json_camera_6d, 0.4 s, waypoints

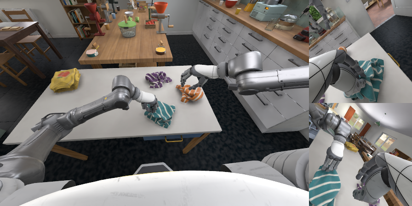R 168 -88 528, -31 45 84, -85 -53 -3, 26, tips 15 30 134, 25 72 136, 6 72 135, -11 73 131. L -23 44 611, 6 59 80, -99 16 -5, 0, tips 18 -48 132, 25 -63 135, 7 -61 134, -11 -59 131. Base. Camera 1412, 0 -60 -80
{"right": {"position": [0.168, -0.088, 0.528], "rotation": [-0.436, 0.718, -0.542, -0.845, -0.533, -0.026], "gripper": 0.026, "thumb": [0.015, 0.030, 0.134], "index": [0.025, 0.072, 0.136], "middle": [0.006, 0.072, 0.135], "ring": [-0.011, 0.073, 0.131]}, "left": {"position": [-0.023, 0.044, 0.611], "rotation": [0.155, 0.789, -0.594, -0.986, 0.157, -0.048], "gripper": 0.000, "thumb": [0.018, -0.048, 0.132], "index": [0.025, -0.063, 0.135], "middle": [0.007, -0.061, 0.134], "ring": [-0.011, -0.059, 0.131]}, "base": [0.000, 0.000, 0.000]}

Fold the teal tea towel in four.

{"right": {"position": [0.168, -0.088, 0.528], "rotation": [-0.436, 0.718, -0.542, -0.846, -0.533, -0.026], "gripper": 0.026, "thumb": [0.015, 0.030, 0.134], "index": [0.025, 0.071, 0.136], "middle": [0.006, 0.072, 0.135], "ring": [-0.011, 0.073, 0.131]}, "left": {"position": [-0.035, 0.001, 0.572], "rotation": [0.298, 0.767, -0.568, -0.948, 0.307, -0.083], "gripper": 0.000, "thumb": [0.018, -0.060, 0.127], "index": [0.023, -0.052, 0.131], "middle": [0.006, -0.058, 0.133], "ring": [-0.011, -0.057, 0.131]}, "base": [0.000, 0.000, 0.000]}
